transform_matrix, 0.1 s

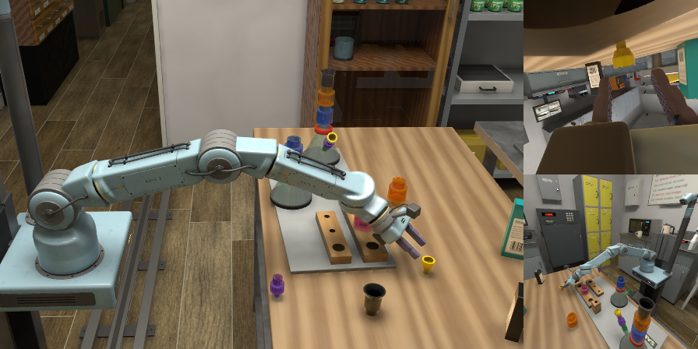R 891 -126 63, 69 -42 -59, 52 85 0, 46. Base. Camera 467 -1154 869, 5 86 -50, 100 -5 2
matrix: -0.502 0.520 0.691 0.891 0.304 0.854 -0.421 -0.126 -0.809 -0.001 -0.587 0.063; gripper: 0.046
base: 0.000 0.000 0.000

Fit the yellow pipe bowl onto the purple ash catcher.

matrix: -0.501 0.520 0.692 0.904 0.308 0.854 -0.419 -0.133 -0.809 0.003 -0.588 0.052
